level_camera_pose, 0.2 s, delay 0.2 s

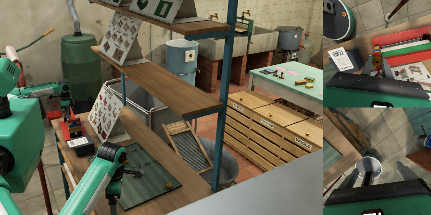R -159 771 811, 0 100 0, 5 0 -100, 110. L -601 918 1758, 0 100 0, -4 0 100, 26. Base. Camera 1957, 0 44 90, 100 0 0
R460693453500600500505500400110 L350730689500600500496500600026 B500500500

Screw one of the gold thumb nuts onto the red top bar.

L350732689500600500496500600000
